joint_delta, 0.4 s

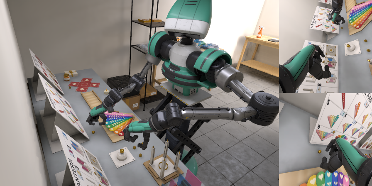R joints 32 9 -39 92 -11 -91 64, 540 -83 47, 1 0 -100, 88 -47 1, 12, tips 17 28 107, 17 66 108, 6 43 74, -10 40 66, -21 39 60. L joints 68 79 -67 109 98 -43 -42, 513 278 202, 30 4 -95, -49 86 -12, 19, tips 16 -23 106, 17 -71 108, 7 -43 74, -10 -40 66, -22 -39 59. Torso joints 282. Base. Camera 800 742 747, -47 -73 -49, -86 51 6

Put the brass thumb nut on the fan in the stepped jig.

R559459479373485485609501t500500500i500500500m500500500r500500500l500500500 L500500500500500500500501i500500500m500500499r500500500l500500500 B500500500
